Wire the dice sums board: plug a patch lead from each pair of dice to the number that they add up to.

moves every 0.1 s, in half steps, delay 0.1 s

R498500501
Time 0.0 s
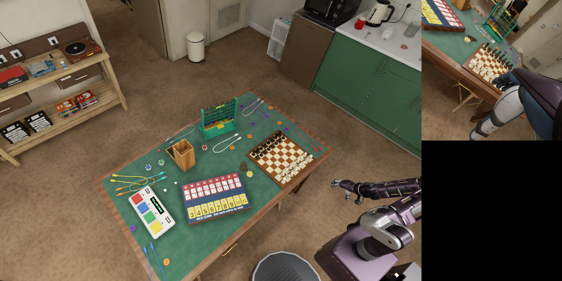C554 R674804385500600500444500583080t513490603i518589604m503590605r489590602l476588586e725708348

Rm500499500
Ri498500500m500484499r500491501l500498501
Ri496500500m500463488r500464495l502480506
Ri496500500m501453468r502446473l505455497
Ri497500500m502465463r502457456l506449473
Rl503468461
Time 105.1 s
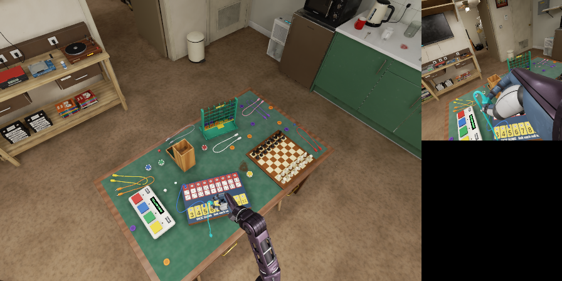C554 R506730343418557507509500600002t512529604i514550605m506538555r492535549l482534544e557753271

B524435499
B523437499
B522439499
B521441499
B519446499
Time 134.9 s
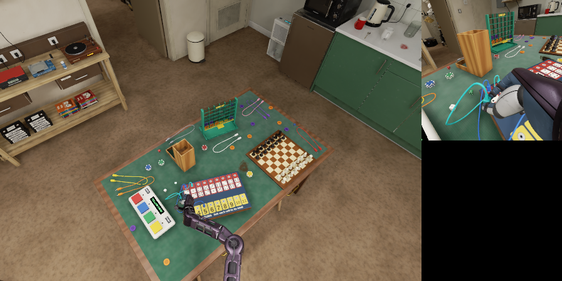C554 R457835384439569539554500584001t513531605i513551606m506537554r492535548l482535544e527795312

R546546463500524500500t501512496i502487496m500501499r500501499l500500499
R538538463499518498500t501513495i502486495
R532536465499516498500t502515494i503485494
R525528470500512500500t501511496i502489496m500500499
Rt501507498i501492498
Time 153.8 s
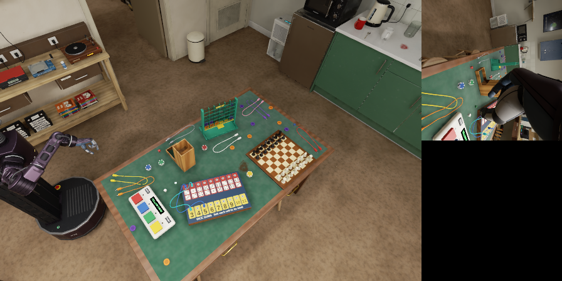C554 R330789438546582467558500582012t513522604i513557605m505537562r492534555l482533550e279755369

B507519481
B509523475
B511528470
B513532465
B515537460
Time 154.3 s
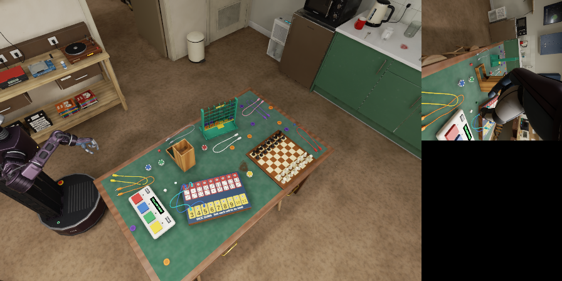C554 R330789438544582464564500577012t513522604i513557605m505537562r492534555l482533550e274755373

B517541456
B520546451
B522550446
B523554442
B524556440
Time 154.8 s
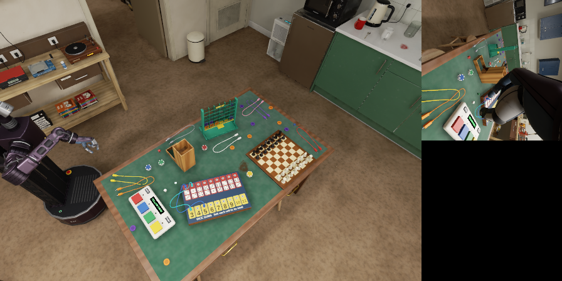C554 R329789439537582457575500566012t513522604i513557605m505537562r492534555l482533550e264755384

B526560435
B527562432
B529565429
B530566428
B531568426
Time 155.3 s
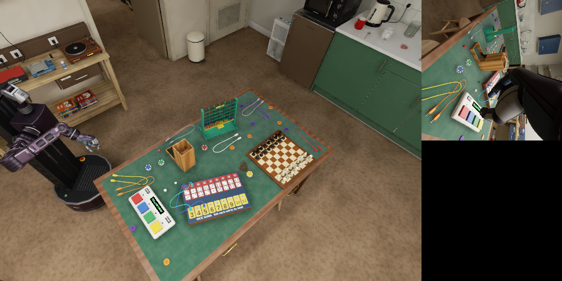C554 R329789441527582450588500547012t513522604i513557605m505537562r492534555l482533550e253755402

B531570424
B532571422
B532571422
B533573421
B533573421
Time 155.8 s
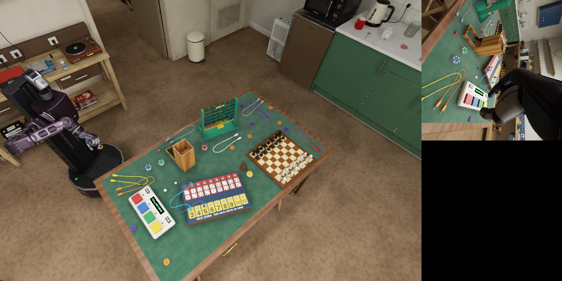C554 R329789443511582444598500518012t513522604i513557605m505537562r492534555l482533550e245755431

B533572421
B533571422
B532571423
B531569425
B530568426
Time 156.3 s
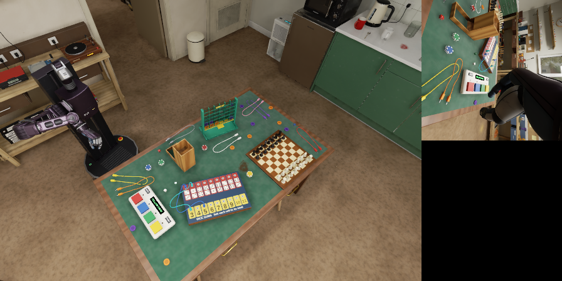C554 R330789444496582443600500493012t513522604i513557605m505537562r492534555l482533550e245755451

B529566429
B528563431
B527561433
B526558437
B524555441
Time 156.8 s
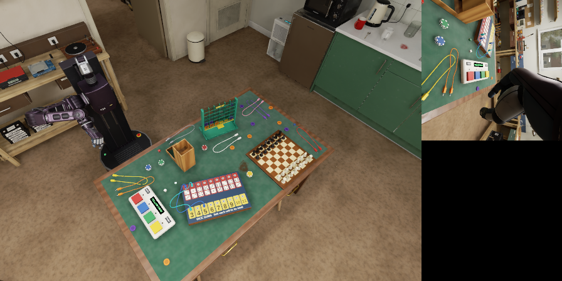C554 R332789445482582446595500469012t513522604i513557605m505537562r492534555l482533550e250755473

B522551445
B520547449
B518544453
B516539459
B514535462
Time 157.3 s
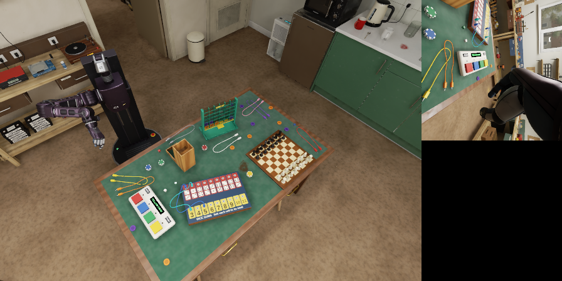C554 R333789446472582450587500451012t513522604i513557605m505537562r492534555l482533550e258756489

B512530468
B510525473
B508520478
B506515483
B504511489
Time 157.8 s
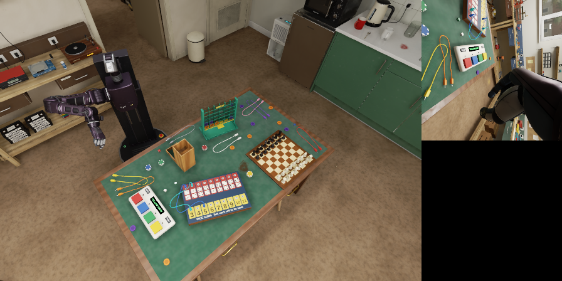C554 R333789446467582454581500442012t513522604i513557605m505537562r492534555l482533550e264756497

B502505495
hold
hold
hold
hold
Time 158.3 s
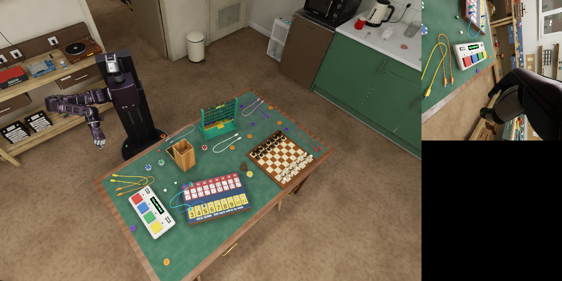C554 R333789446466582454580500440012t513522604i513557605m505537562r492534555l482533550e265755499

hold
B504505498
B511516494
B519528489
B522533487
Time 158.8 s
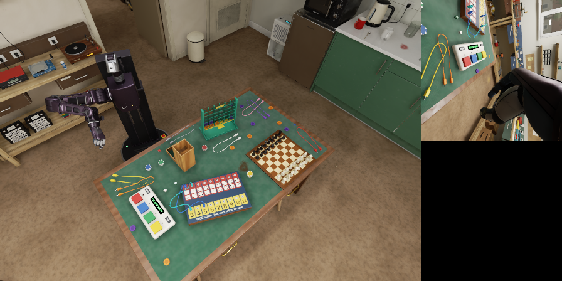C554 R335789445466582455579500439012t513522604i513557605m505537562r492534555l482533550e271755498

B520529489
B510515494
hold
hold
hold
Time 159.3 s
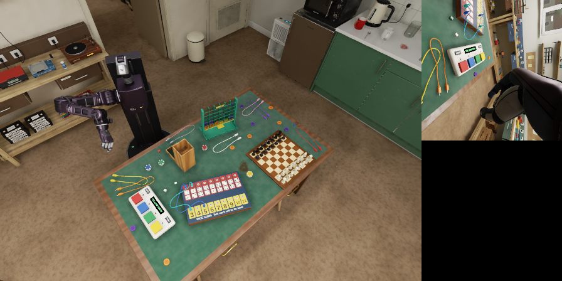C554 R345789442464582456578501437012t513522604i513557605m505537562r492534555l482533550e278755497

hold
hold
hold
hold
R507524488499506502500
